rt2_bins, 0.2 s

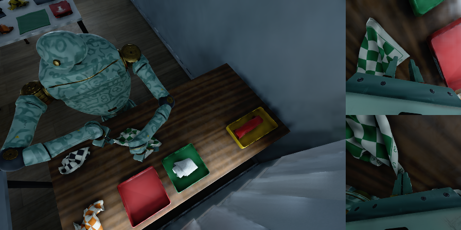R 336 -104 60, -1 0 -100, 71 -70 0, 2. L 518 56 60, 0 -1 -100, 72 -70 0, 30. Base. Camera 763 118 1005, -37 21 -91, 50 87 0

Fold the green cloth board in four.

0 128 128 128 128 128 128 247 130 125 124 128 128 128 185 128 128 128
